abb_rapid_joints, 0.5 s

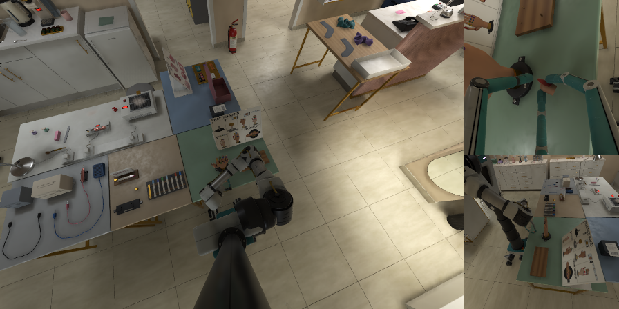R joints 56 11 -115 110 -157 115 142, 331 -82 56, 55 -44 -71, -62 35 -70, 23, tips 0 -23 199, 14 6 201, -13 8 201. Torso joints 513. Base. Camera 31 -26 1234, 37 -13 -92, -34 -94 0
MoveAbsJ [55.6,11.1,-115.4,109.5,-156.6,115.4,141.8], vmax, fine, tool0;
g_MoveTo 22.8;
Set_thumb [0.0,-22.9,199.1];
Set_index [13.6,6.4,200.6];
Set_middle [-13.4,7.7,201.0];
Set_torso [513.2];
Set_base [0.0,0.0,0.0];

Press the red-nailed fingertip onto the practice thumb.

MoveAbsJ [56.6,-9.2,-127.8,89.1,-146.5,114.7,161.0], vmax, fine, tool0;
g_MoveTo 7.4;
Set_index [-0.3,4.8,196.2];
Set_middle [-0.6,5.8,197.0];
